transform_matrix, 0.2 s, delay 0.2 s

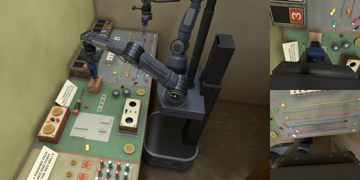R 323 -307 1092, 0 0 -100, 0 -100 0, 110. L 601 94 1010, 1 0 -100, -100 1 -1, 42. Base. Camera 177 1069 1890, 10 -68 -72, -99 -17 2
right matrix: 1.000 0.000 -0.002 0.323 0.000 -1.000 0.001 -0.307 -0.002 -0.001 -1.000 1.092; gripper: 0.110
left matrix: -0.009 -1.000 0.006 0.601 -1.000 0.009 0.002 0.094 -0.002 -0.006 -1.000 1.010; gripper: 0.042
base: 0.000 0.000 0.000

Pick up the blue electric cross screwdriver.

right matrix: 1.000 0.000 -0.003 0.323 0.000 -1.000 0.001 -0.307 -0.003 -0.001 -1.000 1.092
left matrix: -0.009 -1.000 0.006 0.601 -1.000 0.009 0.000 0.094 0.000 -0.006 -1.000 1.037; gripper: 0.032
